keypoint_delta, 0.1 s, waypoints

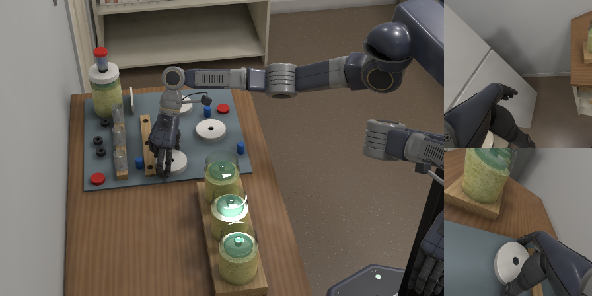R -151 1271 1343, 0 100 0, -26 0 -97, 96, tips 16 -12 123, 24 104 125, 7 107 125, -10 40 66, -21 39 59. L 420 1074 813, 0 100 0, 61 0 79, 96, tips 15 12 123, 21 -106 124, 4 -106 125, -13 -107 122, -28 -104 102. Base. Camera 2158, 0 67 74, 100 0 0

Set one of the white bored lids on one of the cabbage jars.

R499502500500500496502500505t500505501i500496501m500495500r500500500l500500500 L501500501499500498498499499 B500500500
